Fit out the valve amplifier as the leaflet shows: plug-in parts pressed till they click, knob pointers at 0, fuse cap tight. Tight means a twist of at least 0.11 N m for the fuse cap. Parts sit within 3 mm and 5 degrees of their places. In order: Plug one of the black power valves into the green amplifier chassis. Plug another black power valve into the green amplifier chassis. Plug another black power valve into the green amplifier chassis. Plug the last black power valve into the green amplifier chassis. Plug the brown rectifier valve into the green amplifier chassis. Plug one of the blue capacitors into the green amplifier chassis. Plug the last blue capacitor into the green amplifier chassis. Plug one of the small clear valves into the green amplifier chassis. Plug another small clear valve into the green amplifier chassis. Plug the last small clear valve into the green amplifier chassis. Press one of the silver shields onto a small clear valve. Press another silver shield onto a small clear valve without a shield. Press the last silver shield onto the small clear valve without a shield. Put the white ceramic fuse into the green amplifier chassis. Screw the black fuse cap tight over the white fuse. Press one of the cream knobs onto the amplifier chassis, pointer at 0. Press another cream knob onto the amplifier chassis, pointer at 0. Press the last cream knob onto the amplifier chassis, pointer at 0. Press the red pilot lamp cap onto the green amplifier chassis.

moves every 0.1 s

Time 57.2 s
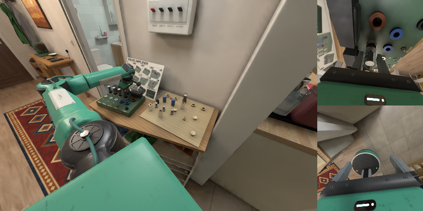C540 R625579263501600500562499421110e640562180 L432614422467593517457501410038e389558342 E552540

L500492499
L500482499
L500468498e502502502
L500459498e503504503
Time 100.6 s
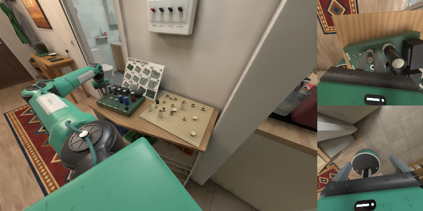C540 R625579263501600500562499421110e641562180 L391620426500600500575500567019e382560333 E552540

L500497499501500500510
hold
hold
L500495499
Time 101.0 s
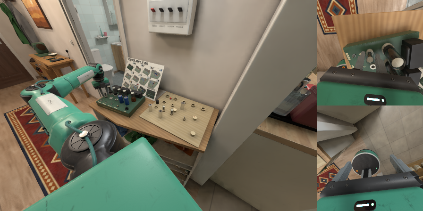C540 R625579263501600500562499421110e640562180 L391620426500600500575500567029e382560333 E552540

L500488498
L500476498e501501503
L500462498e501500502
L501456498e502496504
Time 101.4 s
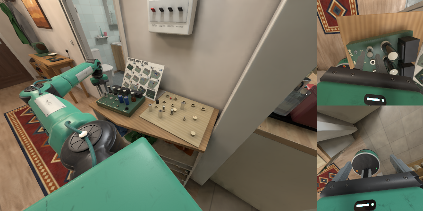C540 R625579263501600500562499421110e641562180 L391610426500600501575500567029e381559333 E552540

L502461498e503496504
L511472496
L527485492499501500500
L543492488499502500500
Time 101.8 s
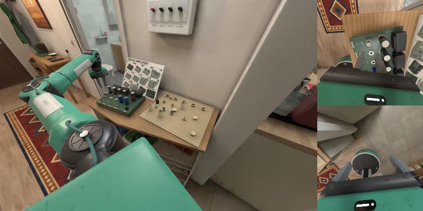C540 R625579263501600500562499421110e641562180 L396599425500600500575500566029e382558333 E552540

L555496484500503500500
L561497483500504500511e503504503
L563498482500505499500
L564498483500505499500
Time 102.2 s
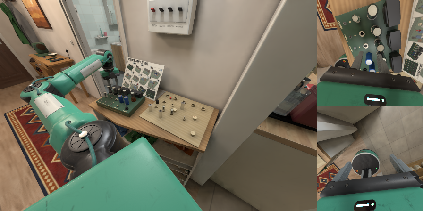C540 R625579263501600500562499421110e640562181 L420598418500600500578500562040e382559334 E552540

L563499482500505500500
L563498482500506500500
L564498482500506499500
L564499483499506499500e521500522
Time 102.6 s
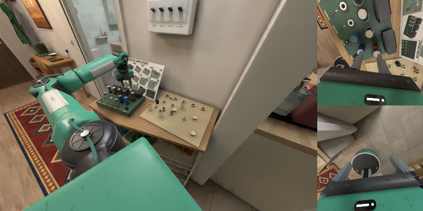C540 R625579263501600500562499421110e640562181 L446598411499600501583500556040e387557340 E552540

L563499483499505499500e523501524
L563499483500505499500
L563500482500505499500
L562504482500505500500
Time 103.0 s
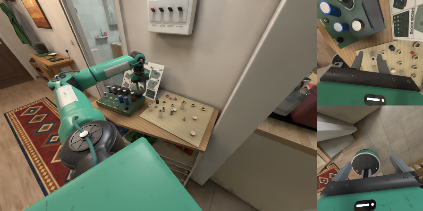C540 R625579263501600500562499421110e640562180 L469598405500600500587500550040e397556351 E552540

L562508483500505500500
L560514483500504500500
L558520484500504499500
L549527486
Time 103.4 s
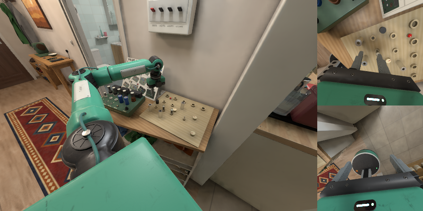C540 R625579263501600500562499421110e640562180 L498604398499600500590501544040e412556361 E552540

L536532489
L520529493
L508521497
L501512499
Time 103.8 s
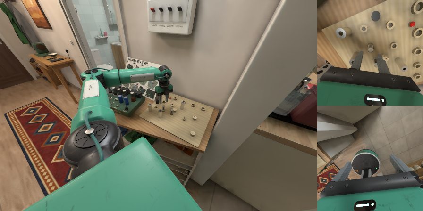C540 R625579263501600500562499421110e640562180 L508616395500600500590500543040e419557365 E552540

hold
hold
hold
L499506498e503498502
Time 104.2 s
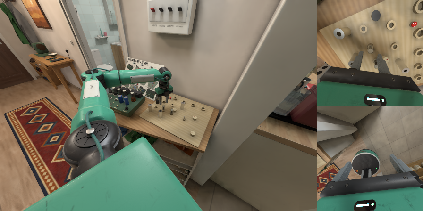C540 R625579263501600500562499421110e640562180 L508618395500600500590500543040e419558365 E552540

L499514498
L499522499
L499526499
L499522499
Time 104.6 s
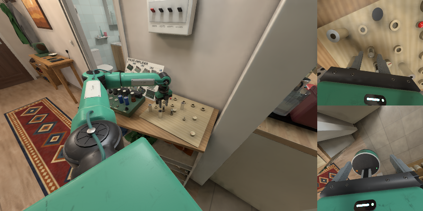C540 R625579263501600500562499421110e640562180 L508627395500600500590500543040e419559366 E552540

L500514499
L500507498
L500503498
hold
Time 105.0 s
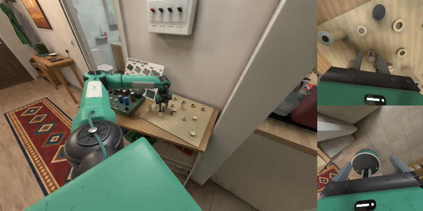C540 R625579263501600500562499421110e640562180 L508631394500600500590500543040e420559366 E552540

hold
L499499499500501500460
hold
hold
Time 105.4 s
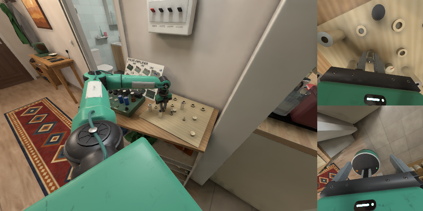C540 R625579263501600500562499421110e640562180 L507632395500600500591500542020e420559366 E552540

hold
L500498499
L500494499
L500489498
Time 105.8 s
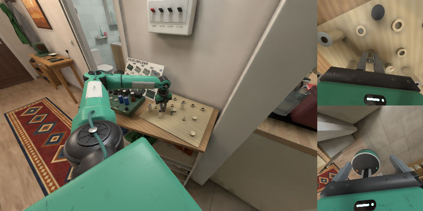C540 R625579263501600500562499421110e640562180 L508631395500600500591500542019e420559366 E552540

L500481498
L500474498
L500470499
L499472499
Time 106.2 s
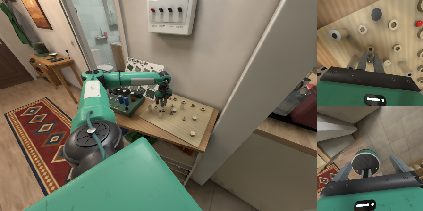C540 R625579263501600500562499421110e640562180 L508622394500600500591500542019e419558365 E552540

L500478499
L500486498
L500493499
L500496499
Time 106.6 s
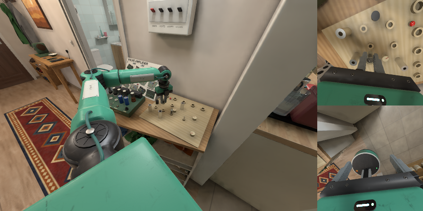C540 R625579263501600500562499421110e640562180 L508616395500600500591500542019e418557365 E552540

hold
hold
L498491499
L495482500
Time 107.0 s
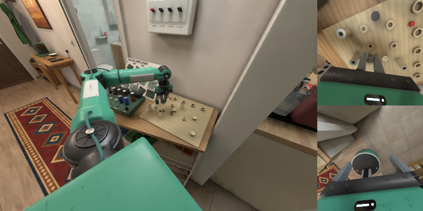C540 R625579263501600500562499421110e640562180 L507614395500600500591500542019e418557365 E552540

L484470502500499500500
L471463505
L456462508500499500500
L446467511500498501500
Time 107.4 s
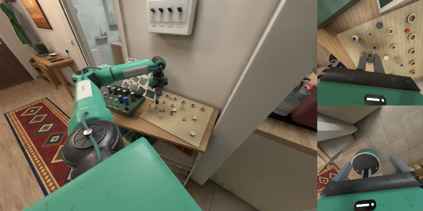C540 R625579263500600500562499421110e640562180 L496601397501600500590500543019e410556361 E552540

L440473512500497501500
L438479513500497500500e468504476
Re499502502 L436486514500497500500e470508475
L435490514500497501500
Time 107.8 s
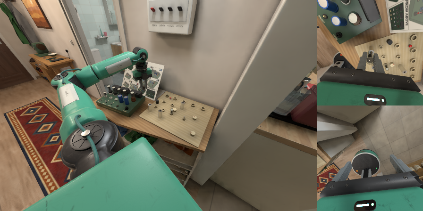C540 R625578263500600500562499421110e640562181 L471591403501600500588500547019e396556350 E552540

L435494514500496501500
L434498514500496501500
L435501514501496501500e481504478
L435504514501497500500e484507480
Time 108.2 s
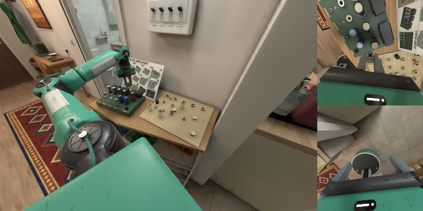C540 R625579263501600500562499421110e640562181 L444591410500600500586500552019e387558340 E552540

L436508514500497500500
L436511514500497501500
L438516513501497501500
L441521512e492503488
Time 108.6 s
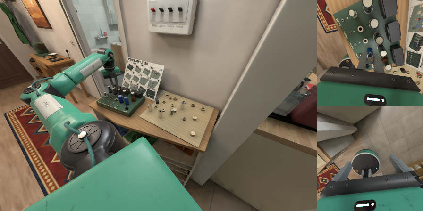C540 R625579263501600500562499421110e640562180 L418596417500600499583500555019e381559332 E552540

L453528510
L468531507
L484526503500499501500
L495518500
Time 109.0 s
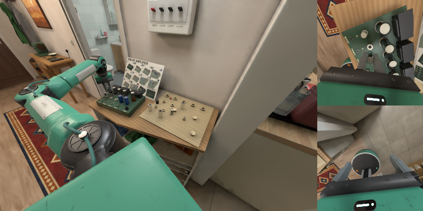C540 R625579263501600500562499421110e641562180 L403608420500600500583500556019e380560330 E552540

L500508499
hold
hold
L500505499
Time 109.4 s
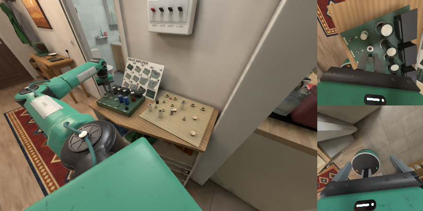C540 R625579263501600500562499421110e640562181 L403610420500600500583500556019e380560330 E552540

L500511499
L500513499501500500500
L500512498e500505500
L500510498
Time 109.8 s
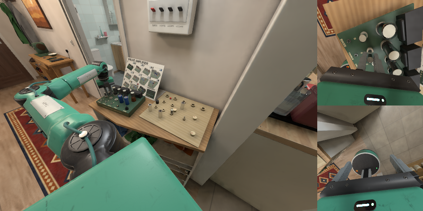C540 R625579263501600500562499421110e640562181 L403616420500600500583500556019e379561329 E552540

L500508499
L500507499
L500507499
L500507499
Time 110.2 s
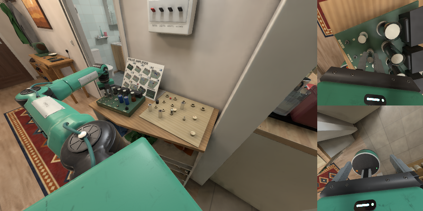C540 R625579263501600500562499421110e640562181 L403619420500600500583500556019e379561330 E552540

L500508499
L500507499
hold
hold
L500501499
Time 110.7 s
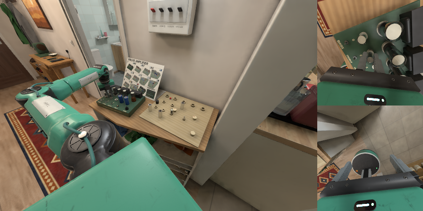C540 R625579263501600500562499421110e640562181 L403620421500600501583500556019e379561330 E552540

L500498499
L500497499
hold
hold
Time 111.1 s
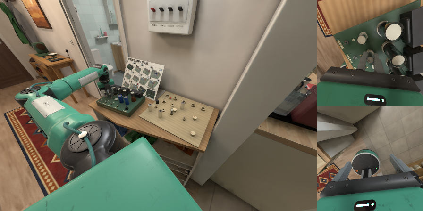C540 R625579263501600500562499421110e640562181 L403620420500600500583500556019e379561329 E552540

L500497499501500500515
L500497499500500500510
hold
hold
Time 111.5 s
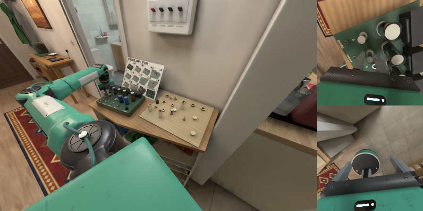C540 R625579263501600500562499421110e640562181 L403620420500600500583500556029e379561330 E552540

L499498499
L499492499
L500483498
L500468498e501499502
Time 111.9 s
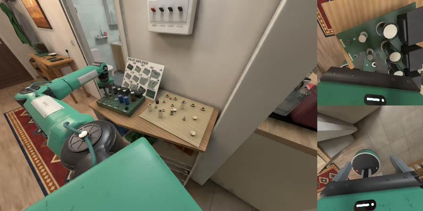C540 R625579263501600500562499421110e640562180 L403615420500600500583500556029e379560329 E552540

L500457498e502500503
L502457498
L506465497
L519479493500501500500
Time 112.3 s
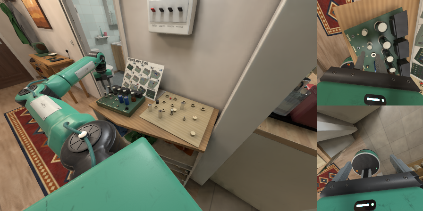C540 R625579263501600500562499421110e640562181 L404600420500600500582500557029e380560330 E552540

L536489489
L550495485500502500500e504501506
L559496482500502500511e507503510
L563498480500502500500e509502513
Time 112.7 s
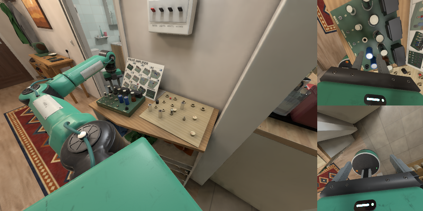C540 R625579263501600500562499421110e640563181 L426598414499600501584500554040e381560332 E552540

L563498480500502499500
L563499480500503499500
L563499480499503499500
L564499480499503500500
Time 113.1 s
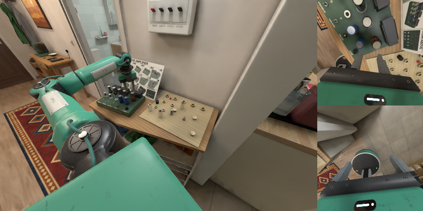C540 R625579263501600500562499421110e640562181 L452598405500600500586500551040e386559339 E552540

L563499481500503500500
L564500481500503499500
L563501480500503499500
L562503480500503499500
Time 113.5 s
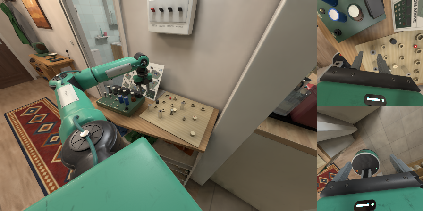C540 R625579263501600500562499421110e640562181 L478599398500600500588500547040e396556350 E552540

L562506480500503499500
L563509481
L562511481500502500500
Re500500502 L560516481500502500500e546496527
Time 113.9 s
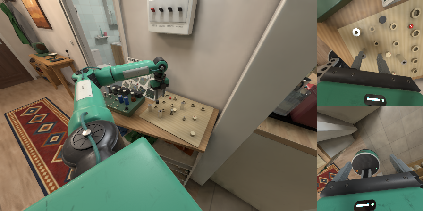C540 R625579263501600500562499421110e640562181 L504603390500600500590500544040e412556362 E552540

L556520482500502500500
L546524485
L533528489500501499500
L517524494
